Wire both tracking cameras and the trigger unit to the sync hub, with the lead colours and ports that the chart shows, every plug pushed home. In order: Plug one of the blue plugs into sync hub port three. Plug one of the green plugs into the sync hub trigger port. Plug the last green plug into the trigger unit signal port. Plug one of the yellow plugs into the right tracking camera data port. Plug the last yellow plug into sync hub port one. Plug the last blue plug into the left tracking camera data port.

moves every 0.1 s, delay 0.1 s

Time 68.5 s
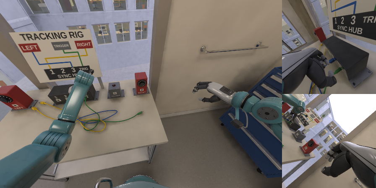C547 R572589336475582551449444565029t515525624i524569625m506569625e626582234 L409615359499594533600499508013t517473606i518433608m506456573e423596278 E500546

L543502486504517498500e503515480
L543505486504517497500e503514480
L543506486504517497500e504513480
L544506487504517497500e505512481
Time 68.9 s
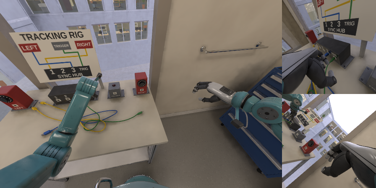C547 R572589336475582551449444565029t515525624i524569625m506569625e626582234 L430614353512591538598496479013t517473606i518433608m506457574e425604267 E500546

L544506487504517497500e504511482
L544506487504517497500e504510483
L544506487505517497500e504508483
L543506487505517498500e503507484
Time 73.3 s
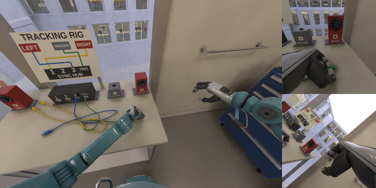C547 R572589336475582551449444565029t515525624i524569625m506569625e626582234 L500644344555578528545500411001t518467606i519446608m506457571e433611255 E500546

Lt501488493m500500497
Li503515490m500500497
L500499500m500500497
L500495500t501487492i503516489m500500497
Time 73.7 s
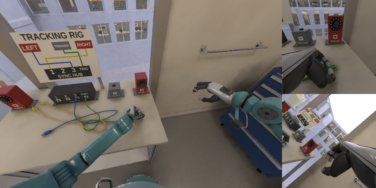C547 R572589336475582551449444565029t515525624i524569625m506569625e626582234 L500644344555578528545500411001t518467607i519446608m506456568e433611255 E500546

L500489500i503516489m500500497
L499484500499498499500t501486491i503517488m500500497
L497480501498494497500m500499498e499498506
L494477502496489494500e495495511
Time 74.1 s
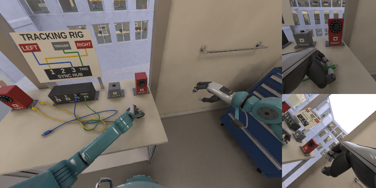C547 R572589336475582551449444565029t515525624i524569625m506569625e626582234 L499640344555578528546499411001t518467607i519445609m506456564e433611256 E500546

L488478503494486491500t502485490i504518487m500499499e491493513
L482482504493485491500e493495508
L478487505493484491500e497499502
L476492505494484491500t501484490i504519486
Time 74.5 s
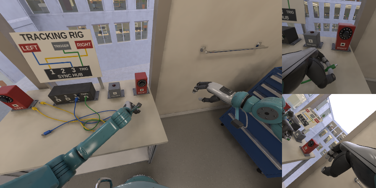C547 R572589336475582551449444565029t515525624i524569625m506569625e626582234 L495630345558574533561487422001t518467607i519445609m506455563e430609260 E500546

L475495506494485491500
L474495506494485491500t501483489
L474495506493484491500i505520485
L474496506493484491500
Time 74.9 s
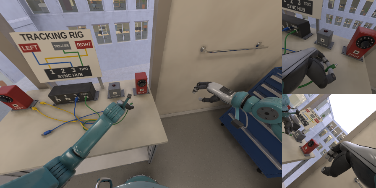C547 R572589336475582551449444565029t515525624i524569625m506569625e626582234 L482627348560568542576468443001t519466607i519445609m506455563e430609258 E500546

L475496506494485491500t501482488i505521484e500500501
L474496506494485492500t501481487i505522483e497498504
L474496506494484492500e494496506
L474496507494484491500e492495508
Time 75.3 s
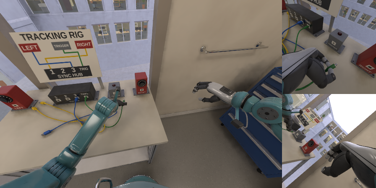C547 R572589336475582551449444565029t515525624i524569625m506569625e626582234 L472625350559565548581455462001t519466607i519445609m506455563e430609259 E500546

L475498509494484491500e496496508
L477502511493485491500
L483508514493485491500e503495511
L489514517494485492500e502493514
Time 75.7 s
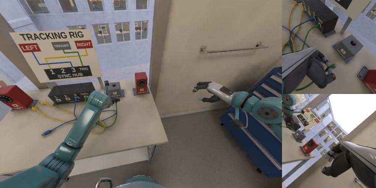C547 R572589336475582551449444565029t515525624i524569625m506569625e626582234 L462624354555562556580441486001t519466607i519445609m506455563e428607262 E500546

L494515519494485492500e503492516
L496513519494486492500e504490518
L497508518496489494500e502490517
L497504515
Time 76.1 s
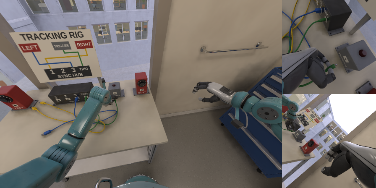C547 R572589336475582551449444565029t515525624i524569625m506569625e626582234 L458630362550560562572431509001t519466607i519445609m506455563e430604269 E500546

L498501510
hold
L500499501
hold
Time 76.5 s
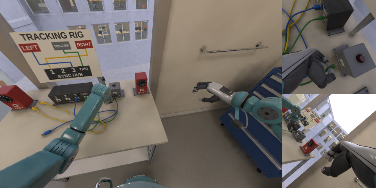C547 R572589336475582551449444565029t515525624i524569625m506569625e626582234 L457631367549560563570430513001t519466607i519445609m506455563e430602273 E500546

hold
hold
L499500500496504499500
L498501500492508498500
L498501501491509498500
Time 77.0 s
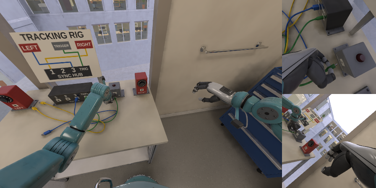C547 R572589336475582551449444565029t515525624i524569625m506569625e626582234 L457631367552562559570429513001t519466607i519445609m506455563e430601274 E500546

L498501502491509499500
L498500503493507499500
L499500503495505499500
hold
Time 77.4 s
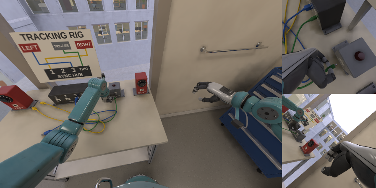C547 R572589336475582551449444565029t515525624i524569625m506569625e626582234 L456632367560567544569429513001t519466607i519445609m506455563e429596280 E500546

hold
hold
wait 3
L499499504501500500500t500482487i505522481
L498499507502500501500
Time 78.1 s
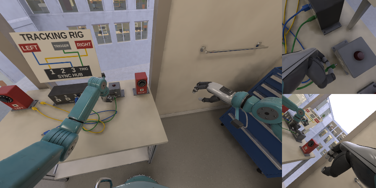C547 R572589336475582551449444565029t515525624i524569625m506569625e626582234 L456632367560567544570429513001t519466607i519445609m506455563e429596280 E500546

L499499507502500501500
L499500505
L499500505
L499500505
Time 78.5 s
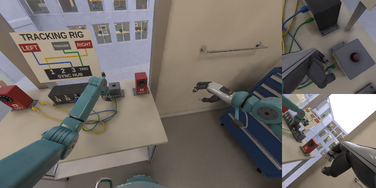C547 R572589336475582551449444565029t515525624i524569625m506569625e626582234 L456632370559567545570430512001t518466607i519445609m506455563e430595281 E500546

L499500504
L500500503e495496503
L499499503
hold
